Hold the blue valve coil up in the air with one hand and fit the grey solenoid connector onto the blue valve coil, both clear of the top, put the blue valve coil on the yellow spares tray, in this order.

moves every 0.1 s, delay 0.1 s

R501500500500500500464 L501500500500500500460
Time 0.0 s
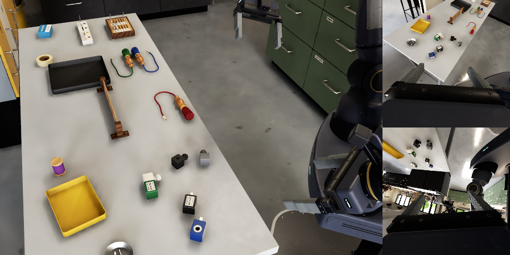C541 R547618476497555417594529516110e626574516 L553629361443565551563495577110e629570394

R496506494503496502500 L494505500500504500460
R488516485507489504500 L483514500500510501460
R480525476511483506500 L471523499501516501460
R475532471514480508500 L465528499501520501470
R474534470515479509500 L463529499501521501500
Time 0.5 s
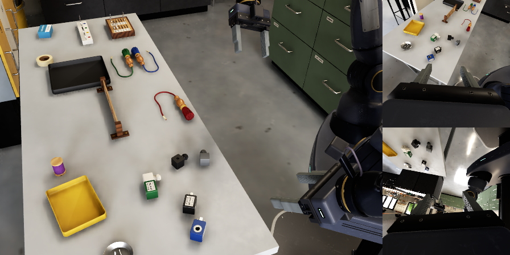C541 R541625470507564423588532535074e617575513 L545635361452564559575495566070e622570385

R473534470515478509500 L464530499500521502500
R473533471514478508500 L465529499500521502500
R473534470514478509500 L464530500501522501500
R473534471515478509500 L464529499501521501500
R473532472515479509500 L466529499500521502500
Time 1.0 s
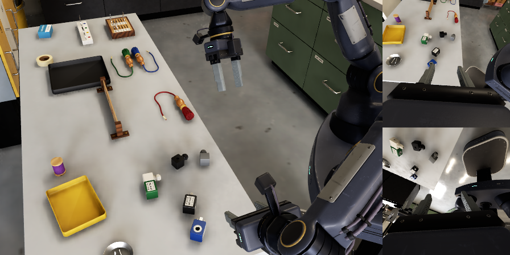C541 R527643454521583448562530573074e594584499 L525651360477563574594496532056e593576364

R473532473515479509500 L466529499500521502500
R472532474514478509500 L465529499501521501500
R473534474514478509500 L466531499501521501500
R475535476514479508500 L469531502501521502500
R482534481513482508500 L478530506500519502500
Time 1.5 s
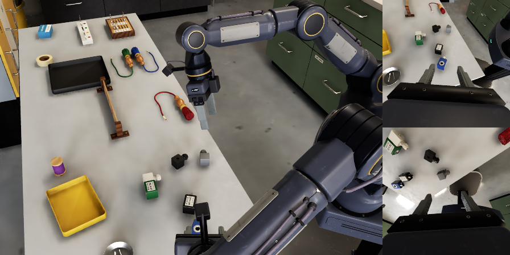C541 R513660440521596480525514596074e576601478 L507667359505562579600498495056e565594354

R488534489510485507500 L487527510500516501500
R495529496508488505500 L497522512500512501500
R500525499506491504500 L502518513500508501500
R502515501503495503500 L504511510500504501500
R502505501
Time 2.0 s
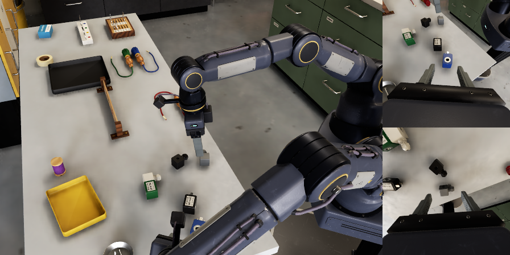C541 R508676435514599500501500600074e572613465 L502679364522561576596500472056e552608353

R502501501500500500500
hold
hold
hold
L502499501
R502498502 L503498501
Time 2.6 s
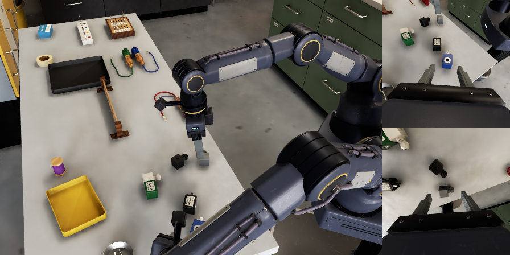C541 R508676435514599500501500600074e572612465 L503680364522561576596500472056e551608353

R503498502
hold
hold
R501499500
L501499501
hold
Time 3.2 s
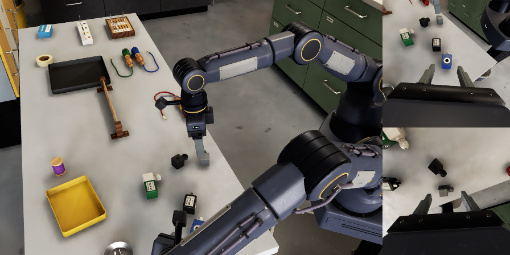C541 R508676435514599500501500600074e573611465 L503680364522561576596500472056e552607353

hold
R503506501 L504503506
R504514501 L506507511
R505519501 L507510516500499500500
R505520500 L506510517
R505518500 L506510516
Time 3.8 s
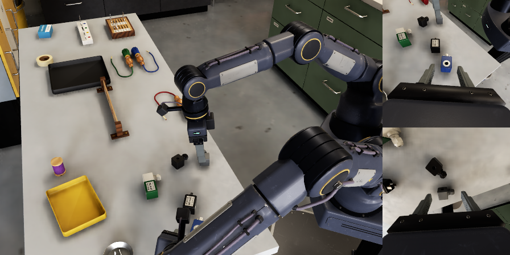C541 R509682435514599500501500600074e573611466 L505683369522561576596500473056e552606354

R504515500 L505509513
R503511501 L504507510
R502509501 L504506508
R502505501 L503503505
hold
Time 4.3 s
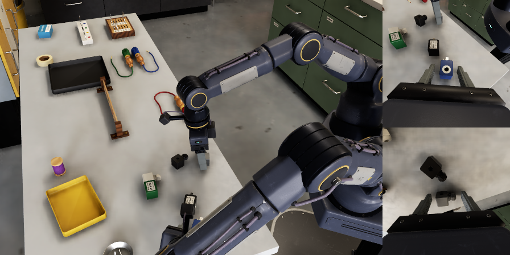C541 R510689435514599500501500600074e572612465 L506687374522561576596500473056e552605355

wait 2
R501499501500500500460 L501499501500500500460
R501499501500500500460 L501499501500500500460
R501499500500500500460 L501499501500500500460
R502499500500500500460
R502499500500500501460
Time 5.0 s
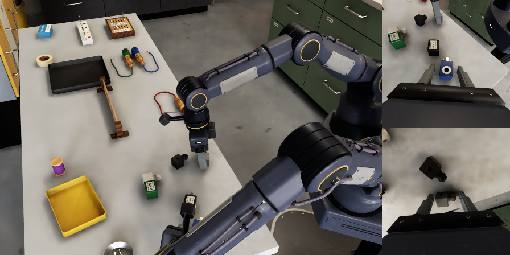C541 R510689435514599500501500600057e572612465 L506688375522561576596500473055e552605355

R501499501500500501490 L501499500499500500460
R501500501500500500490
R501500501500500500490
hold
hold
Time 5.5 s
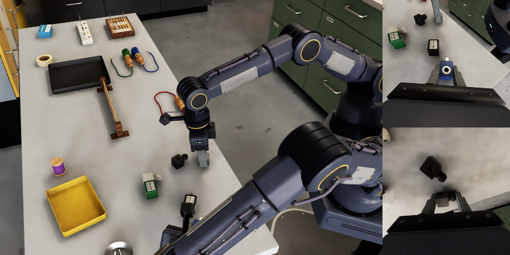C541 R510689435514599500501500600047e572612465 L506688375522562576596500473030e552605356

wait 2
R501480501496504502500 L502480502501496497500
R501461502492508504500 L503461505502492494500
R502451509487513506500 L506453514502489491500
R503457516484517507500e523460532 L509460523502488490500
R502467522483519508500 L511472531502488489500
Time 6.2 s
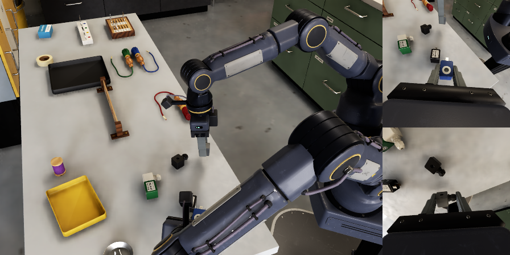C541 R510677436508599489510510599047e577602472 L507676377519559579598493482030e557598357

R502476522485517507500 L513480536502488489500
R502485517489512505500 L517483546503485488500
R502491512493508503500 L520483554503483486500
R502494509495506503500 L523482560504481484500
R502494508495505503500 L523483561504481484500
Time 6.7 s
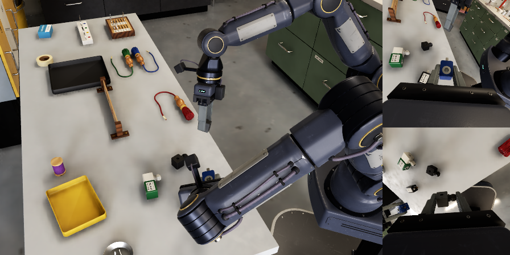C541 R511666445493594466533534588047e587588486 L514665398510552585596472506030e568586363

R501494508495505503500 L523483562503481484500
R502494509495506502500 L522483559503482485500
R502491514491510504500 L519485551503484487500
R503487519487514506500 L516488543503486488500
R504484520484517508500 L511490535502487489500
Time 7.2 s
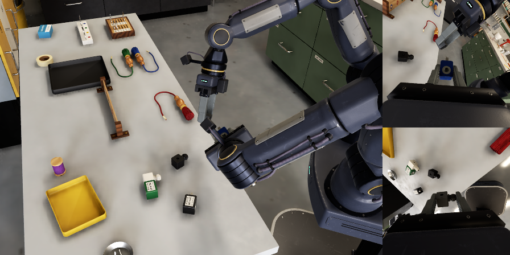C541 R511663450484590458541544580047e592585493 L524657428495545589579447532030e584577368

R506485515485517507500 L507492527502488490500
R508488506486515506500 L503494520502489491500
R509492498489512506500 L501497514502490492500
R508496494492508504500 L498498508502491493500
R507497493495506503500 L498499505501493494500
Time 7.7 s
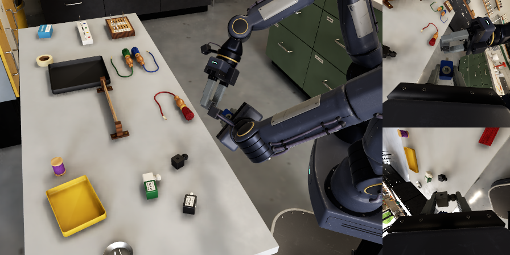C541 R513657456463575445552565555047e604579506 L526654440485544589561434543030e589575369

R504498495497503501500
R503499498
hold
hold
R501499500
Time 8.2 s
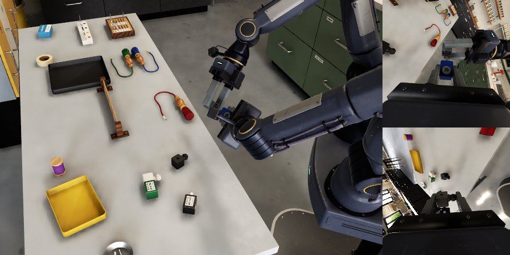C541 R515657453457570443553570547047e606578507 L525654442481544588553429547030e589575369

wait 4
R505499498499501500500
R508500495498502500500
R509499493
R507499493
R505499495
